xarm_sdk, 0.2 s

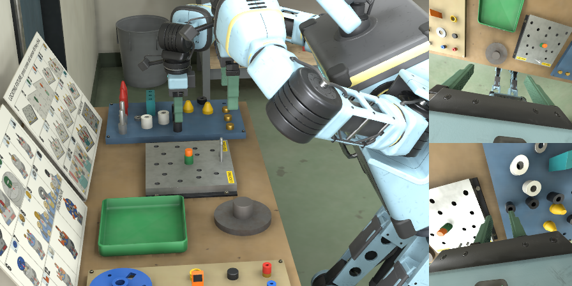R 494 -205 61, 0 0 -100, 0 -100 0, 35. L 401 163 281, 0 0 -100, 0 -100 0, 110. Base. Camera 541 1476 855, -7 -88 -46, -100 9 0
right.set_servo_cartesian([494.3, -205.3, 61.3, 180.0, 0.0, 0.0])
right.set_gripper_position(273)
left.set_servo_cartesian([400.5, 162.8, 280.8, 179.9, 0.0, 0.1])
left.set_gripper_position(850)
base.move(0.0, 0.0, 0.0)

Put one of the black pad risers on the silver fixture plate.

right.set_servo_cartesian([496.0, -226.9, 52.3, 179.7, 0.0, -0.1])
left.set_servo_cartesian([400.6, 162.9, 280.7, 180.0, 0.0, 0.1])
base.move(-0.1, 0.1, 0.0)
